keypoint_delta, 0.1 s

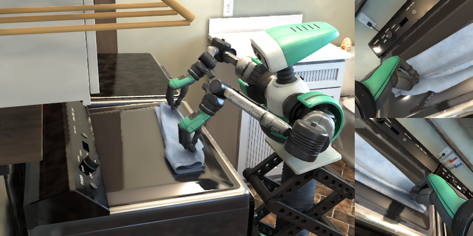R -3 733 1668, -18 98 -6, -94 -19 -27, 0, tips 15 43 125, 20 55 127, 2 49 125, -13 47 121, -27 48 109. L 51 738 1348, 6 100 2, 96 -6 26, 0, tips 16 -39 124, 22 -50 126, 8 -49 125, -12 -47 122, -27 -49 109. Base. Camera 1734, 0 43 90, 100 -1 0

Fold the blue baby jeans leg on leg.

R500500500t504538480i499478490m503490494r500500500l500501500 L507495502494501498494500498t503467483i496520491m497510494r500499500l500500500 B500500500
